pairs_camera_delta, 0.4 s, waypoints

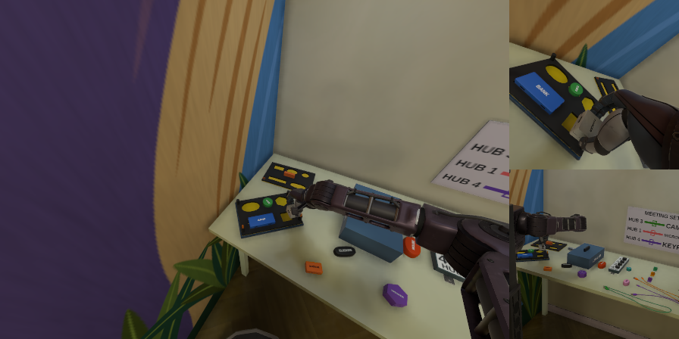R 144 145 621, 0 77 64, -28 -62 74, 35, tips 13 15 104, 20 63 105, 5 63 105, -8 35 47, -18 35 42. Base. Camera 1395, 0 -76 -65

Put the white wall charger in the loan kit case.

position x=-14 y=+18 z=+47 rotation rx=+0.3 ry=+2.5 rz=+2.3 grip=-15 thumb thumb_x=+1 thumb_y=+14 thumb_z=-3 index index_x=-1 index_y=-8 index_z=-2 middle middle_x=-1 middle_y=-7 middle_z=-2 ring ring_x=+0 ring_y=+0 ring_z=+0 little little_x=+1 little_y=-1 little_z=+1 | base forward=+0 left=+0 turn_left=+0.0
